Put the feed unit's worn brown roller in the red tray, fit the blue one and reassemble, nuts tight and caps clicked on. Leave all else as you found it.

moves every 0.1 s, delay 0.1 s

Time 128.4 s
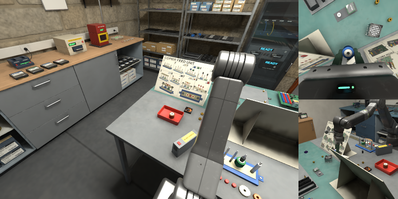C537 R626620422517598512558500418034e563541342

R456499468499522500500
R458499465499525500500
R460499463500527500500
R463499460500528500500
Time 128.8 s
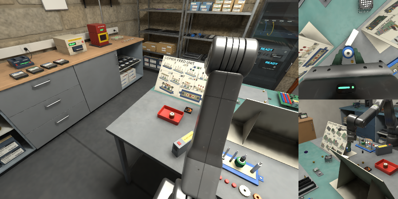C537 R607620409520598506530500404034e551529331

R466499457499528501500
R468499455499528501500
R470500453500528501500
R471499453500527500500
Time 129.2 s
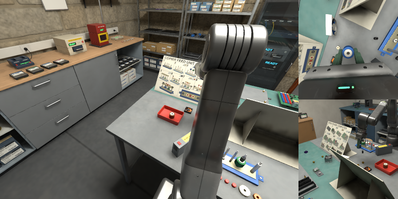C537 R591620391521598498488500401034e542521319

R472499456499523500500
R474499460499519501500
R480499468500514501500
R486499477500509500500
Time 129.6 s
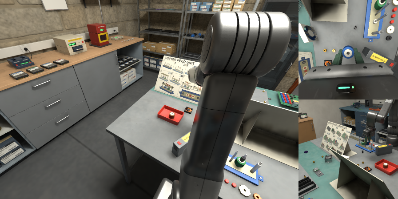C537 R579620372519598491454501411034e537515305

R492500488499505500500
R497500496
hold
hold
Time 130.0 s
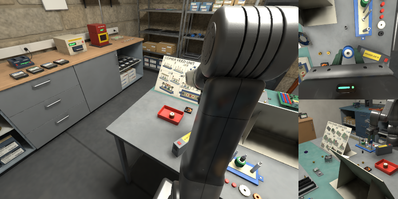C537 R575620366518598489446500416034e535514300

hold
hold
hold
R501500500
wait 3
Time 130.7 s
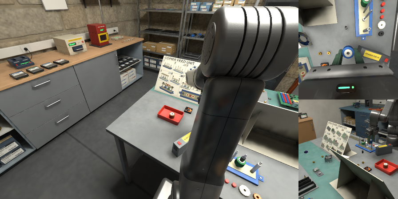C537 R575620366518598489446500416034e535514301

B498497500
B491488500
B482476500
B474465500
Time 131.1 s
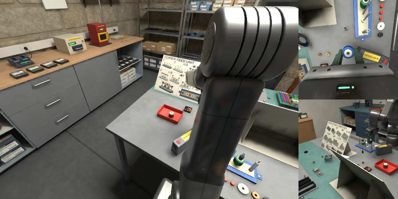C538 R575621366518598488446500416034e535514301

B470458499
B468455499
B469456499
B473462500
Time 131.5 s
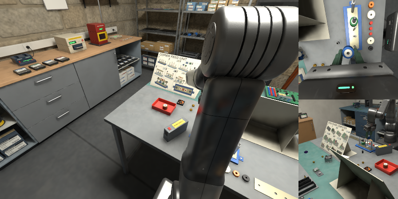C537 R575620366518598489446500416034e534514303

B480472500
B488484500
R499500502500500500500
hold
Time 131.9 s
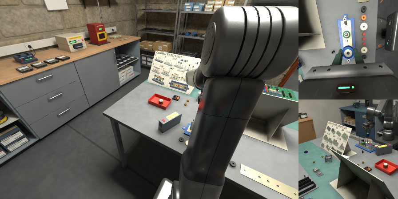C537 R575620366518598489446500416034e535514302

R499500501
hold
hold
hold
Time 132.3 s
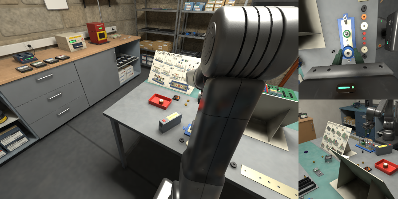C537 R575620366518598489446500416034e535514300

hold
R499510501
R499519503
R499514503
hold
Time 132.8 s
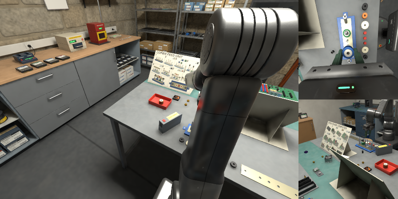C537 R575624367518598489446500416034e536515303

hold
hold
R500503499
R500505499
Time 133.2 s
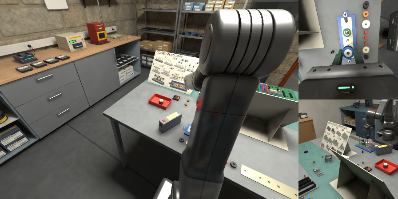C537 R575625367518598489446500416034e536515304

R500506499500499500500
R500506499
R500506499
R500505499
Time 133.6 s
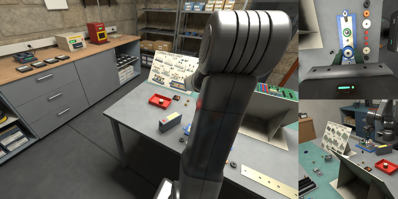C537 R575628367518598489447500415034e536515306

R500503499
hold
hold
R500516499
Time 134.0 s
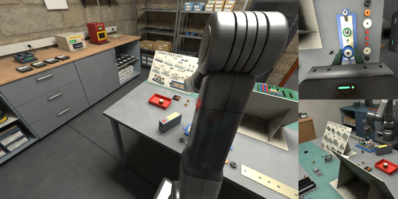C537 R575630367518598489447500415034e536516307

R500532499
R500537499
R500532499
R500520499
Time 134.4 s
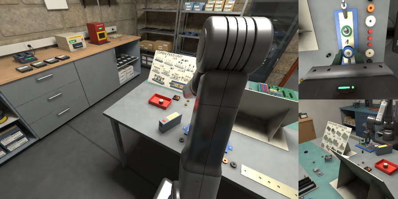C537 R575641367518598489447500415034e538518314

R500508499500500500517
hold
R500500499
hold
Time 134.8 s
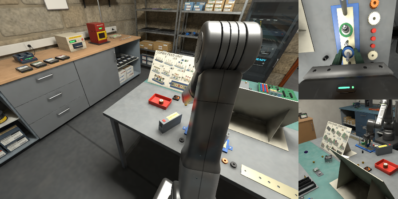C537 R575646367518598489447500415036e538520318

hold
hold
R500483499
R500466499
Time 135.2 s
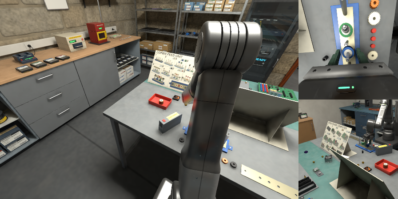C537 R575646367518598488447500415051e538520318

R500458499
R500459501500500501476
R503469510501500502500
R507481521502500503500
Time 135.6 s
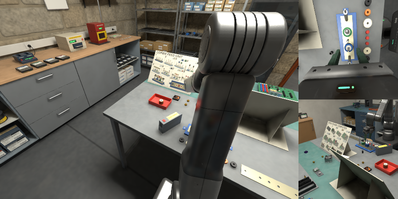C537 R575628368517598490447500415051e536516307

R510493535503500504500
R512503543504500506500
R511518539504500507500
R508531530504500507500
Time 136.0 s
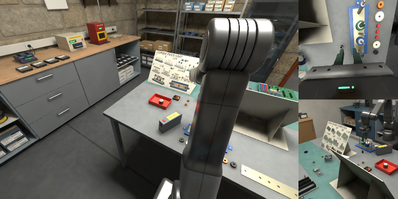C537 R580627384509599494447500415027e540519314

R504536519504500506500
R502534509504500505500
R500526502503500503500
R500517500
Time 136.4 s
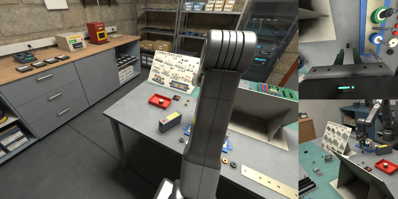C537 R581642391501600499447499415027e545525327

R499509499501500501500
hold
hold
R500499499
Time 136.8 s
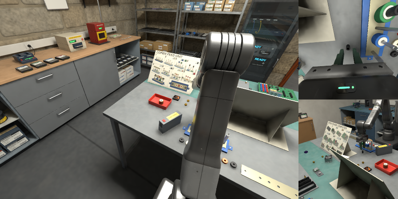C537 R581646391500600500447500415027e546527330

R500501500
R500508499
R500515499
R500518499
R500517499500500499472
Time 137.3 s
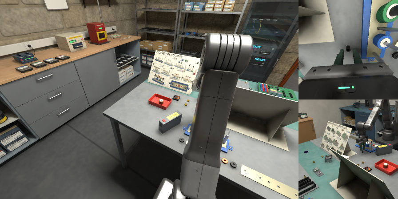C537 R581649391499600500447500415027e547528332

R499512499
R499506499
hold
hold
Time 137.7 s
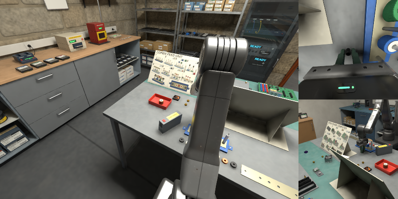C537 R581655391500600500447500415015e548531335

hold
R500488499
R500474499
R500461498
R499453497
